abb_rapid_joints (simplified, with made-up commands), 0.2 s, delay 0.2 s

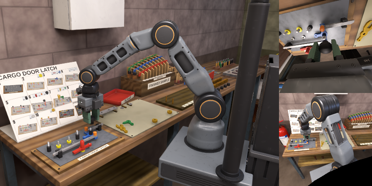R joints -17 29 98 0 53 31, 513 136 101, 0 0 -100, -25 -97 0, 34. Torso joints 510. Base. Camera -83 941 562, 40 -86 -33, -90 -43 3
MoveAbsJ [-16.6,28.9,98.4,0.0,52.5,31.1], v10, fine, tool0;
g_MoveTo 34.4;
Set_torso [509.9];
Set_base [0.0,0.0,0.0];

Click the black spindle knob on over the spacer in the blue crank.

MoveAbsJ [-17.3,30.8,98.2,-0.3,51.0,32.2], v40, fine, tool0;
g_MoveTo 0.1;
